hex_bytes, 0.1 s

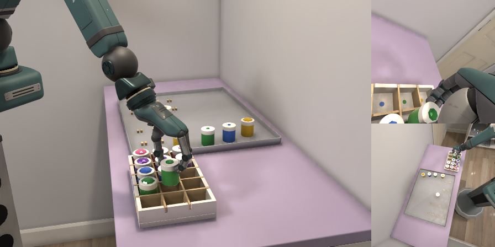R -38 403 795, 0 100 0, 84 0 -55, 33, tips 15 21 124, 21 68 126, 4 70 126. Base. Camera 504, -1 37 93, 100 2 0

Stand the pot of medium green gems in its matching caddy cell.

80380187D800800800CF0800800800800800800800800800800800800
